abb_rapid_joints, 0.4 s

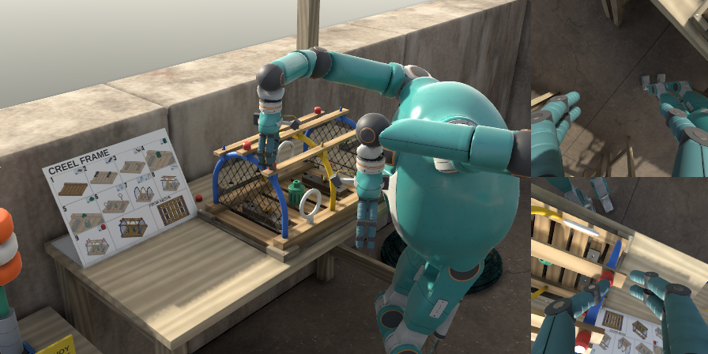R joints 116 21 -76 63 105 -95 -4, 478 79 280, 0 0 -100, 32 95 0, 26, tips 0 -21 144, 12 22 147, -12 22 147. L joints 85 122 -65 130 -66 88 -69, 268 413 266, 0 1 -100, -16 -99 -1, 110, tips 0 65 145, 12 -63 146, -12 -63 147. Torso joints 477. Base. Camera 491 1551 955, 0 -90 -44, -100 0 0
T_ROB_R: MoveAbsJ [115.8,20.8,-76.0,63.4,105.4,-95.0,-3.8], vmax, fine, tool0;
T_ROB_R: g_MoveTo 26.3;
T_ROB_R: Set_thumb [0.0,-21.3,143.8];
T_ROB_R: Set_index [11.5,22.4,146.8];
T_ROB_R: Set_middle [-11.5,21.8,146.7];
T_ROB_L: MoveAbsJ [85.0,121.9,-65.2,130.2,-66.0,87.9,-68.9], vmax, fine, tool0;
T_ROB_L: g_MoveTo 110.4;
T_ROB_L: Set_thumb [0.0,64.7,145.4];
T_ROB_L: Set_index [11.5,-62.5,146.3];
T_ROB_L: Set_middle [-11.5,-63.0,146.6];
Set_torso [477.4];
Set_base [0.0,0.0,0.0];

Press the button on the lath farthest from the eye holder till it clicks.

T_ROB_R: MoveAbsJ [114.6,20.8,-76.5,64.6,104.6,-93.7,-3.3], vmax, fine, tool0;
T_ROB_R: g_MoveTo 30.3;
T_ROB_R: Set_thumb [0.0,-25.4,146.4];
T_ROB_R: Set_index [11.5,22.1,146.8];
T_ROB_R: Set_middle [-11.5,23.0,146.8];
T_ROB_L: MoveAbsJ [85.1,122.0,-65.1,129.9,-65.9,88.1,-69.2], vmax, fine, tool0;
T_ROB_L: g_MoveTo 110.2;
T_ROB_L: Set_thumb [0.0,65.2,145.8];
T_ROB_L: Set_index [11.5,-63.2,146.1];
T_ROB_L: Set_middle [-11.5,-63.3,146.5];
Set_torso [476.0];
Set_base [-0.1,0.1,0.0];
